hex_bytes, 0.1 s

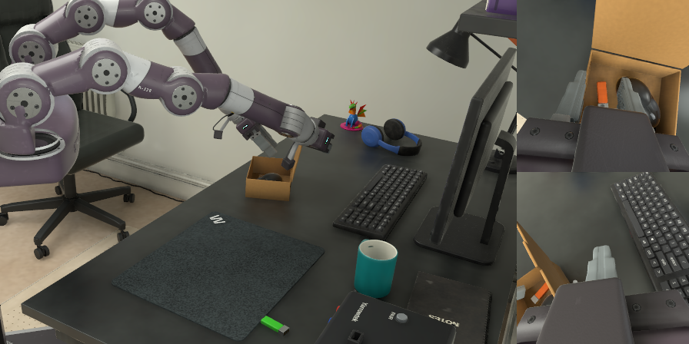R 209 566 1405, 50 54 67, 80 0 -60, 0. L 70 623 1520, 69 73 -4, -6 0 -100, 44. Camera 718, 2 42 91, 100 -5 0

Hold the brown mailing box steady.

8008007FF800800800FFF7D17C67A27528158AA46D
